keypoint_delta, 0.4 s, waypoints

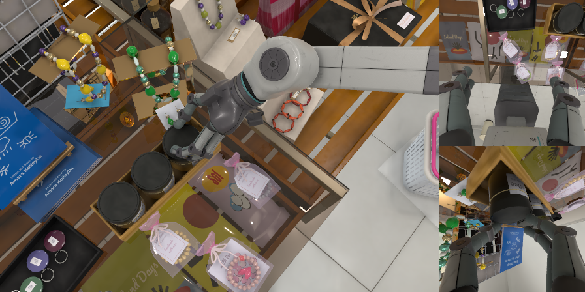R -60 643 259, -69 70 -19, 14 -14 -98, 40, tips 0 -27 145, 12 31 146, -12 28 147. L -182 500 -68, 0 100 0, 67 0 74, 126, tips 0 75 145, 12 -74 147, -12 -74 147. Camera 742, 1 94 35, 100 -1 0

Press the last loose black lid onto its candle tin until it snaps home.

R499501499503504502503501493t500496502i500496502m500500500 L498501502
